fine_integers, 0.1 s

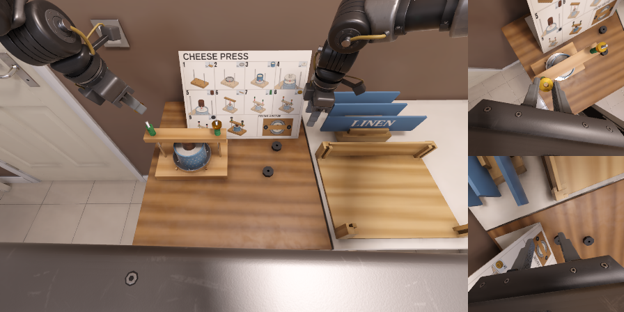R 570 -230 153, 0 -1 -100, -100 9 0, 48. L 478 249 280, 26 -22 -94, -64 -77 0, 25. Base. Camera 118 1 641, 52 1 -85, 2 -100 0
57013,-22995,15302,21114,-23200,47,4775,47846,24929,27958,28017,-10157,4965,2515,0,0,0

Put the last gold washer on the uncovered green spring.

57001,-22940,15293,21119,-23202,53,4775,47766,24933,26441,28016,-10154,4967,1791,-10,0,2
